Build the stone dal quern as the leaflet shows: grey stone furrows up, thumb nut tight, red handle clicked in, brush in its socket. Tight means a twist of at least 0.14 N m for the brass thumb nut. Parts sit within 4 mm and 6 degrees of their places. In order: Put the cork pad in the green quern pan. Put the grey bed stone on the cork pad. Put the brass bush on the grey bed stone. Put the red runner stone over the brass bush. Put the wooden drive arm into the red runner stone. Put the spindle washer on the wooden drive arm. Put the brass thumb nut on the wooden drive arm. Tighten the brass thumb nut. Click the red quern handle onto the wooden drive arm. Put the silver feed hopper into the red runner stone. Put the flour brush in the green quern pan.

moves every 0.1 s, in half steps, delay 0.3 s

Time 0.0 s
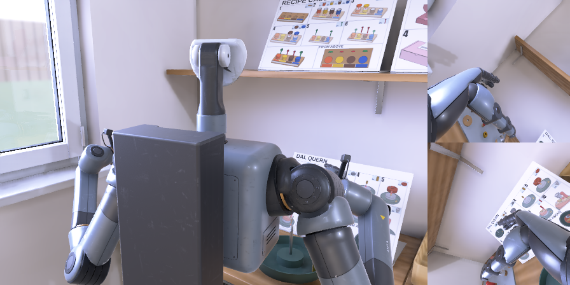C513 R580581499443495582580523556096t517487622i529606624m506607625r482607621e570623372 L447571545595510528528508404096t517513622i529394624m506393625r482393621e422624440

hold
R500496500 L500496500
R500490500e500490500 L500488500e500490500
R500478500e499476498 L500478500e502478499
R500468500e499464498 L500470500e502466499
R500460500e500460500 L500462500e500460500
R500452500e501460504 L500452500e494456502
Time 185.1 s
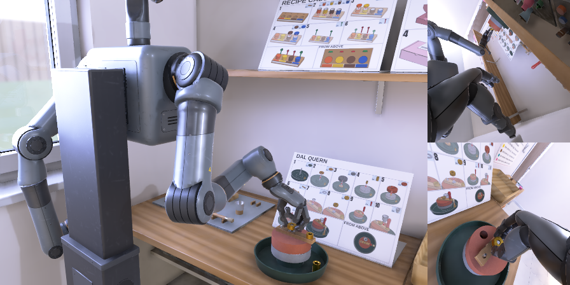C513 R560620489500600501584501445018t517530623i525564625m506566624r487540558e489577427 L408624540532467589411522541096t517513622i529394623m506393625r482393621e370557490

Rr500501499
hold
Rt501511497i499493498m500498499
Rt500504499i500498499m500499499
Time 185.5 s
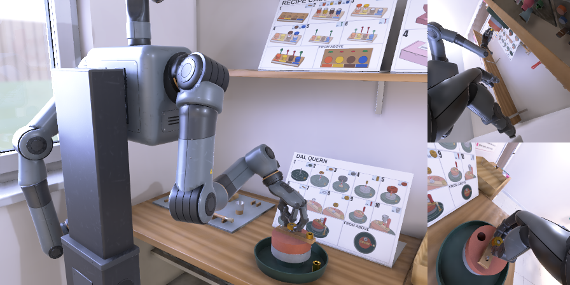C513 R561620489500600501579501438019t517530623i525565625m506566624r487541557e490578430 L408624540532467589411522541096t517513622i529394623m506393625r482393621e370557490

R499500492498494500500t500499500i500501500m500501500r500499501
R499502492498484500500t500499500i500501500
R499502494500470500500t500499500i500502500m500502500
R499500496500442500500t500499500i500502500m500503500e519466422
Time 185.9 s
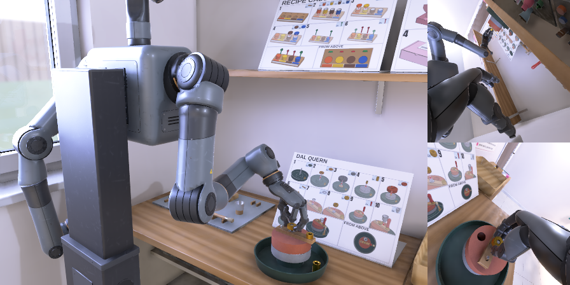C513 R560620489500600500579500439021t517529623i525566625m506566623r487542557e490578430 L408624540532467589411522541096t517513622i529394623m506393625r482393621e370557490

R500500498500416500500i500502500m500502500
R500500498502404500500t499499499m500499500
R498498498502402502500m500499500e549414392
R496498501500402502500
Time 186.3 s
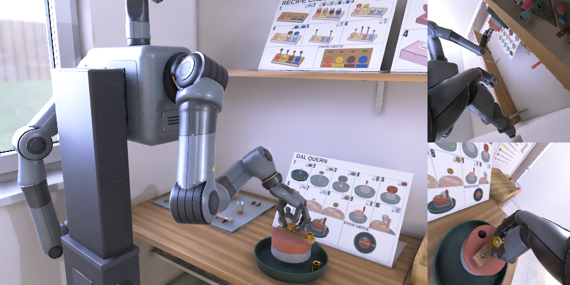C513 R560621488500600499597500474026t517526624i525568625m506569623r487541558e493571415 L408624540532467589411522541096t517513622i529394623m506393625r482393621e370557490

R496498501500400502500t500499500i500501500m500501501r500500503e577392420
R496498503502400502500e594382437
R494498501502402502500
R494498501502402502500e628364491
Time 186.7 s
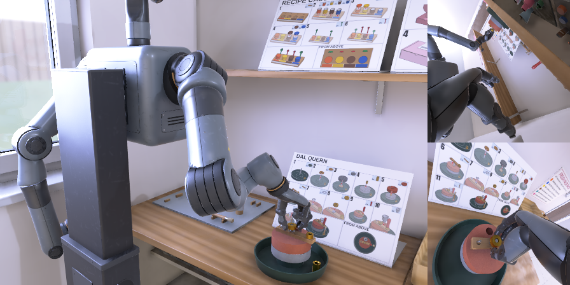C513 R560621487500600498590501545027t517525623i526570625m506568624r487541559e506551395 L408624540533467589411522541096t517513622i529394623m506393625r482393621e370557490

R496498501502408502500
R498498500502442502500
hold
hold
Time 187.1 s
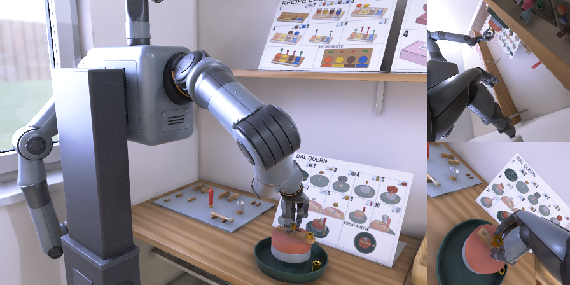C513 R560621487501600499539501592028t517525623i526570625m506569624r487541561e532524392 L408624540532467589411522541096t517513622i529394623m506393625r482393621e370557490

R494498499500498502500r500499503
Rt500499501r500499504
hold
Rt500501500i500497500m500499500r500500503
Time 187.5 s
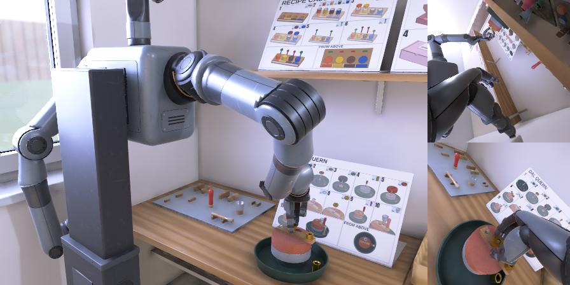C513 R559620487500600500531500595028t517525623i526570625m506569625r487541561e536520394 L408624540532467589411522541096t517513622i529394623m506393625r482393621e370557490

R500500502t500506500i500495500m500499500
R500498502502504498500i500495500m500501500r500500502
R500498502502514498500i500499500m500501500
R498500500500528500500t500504500
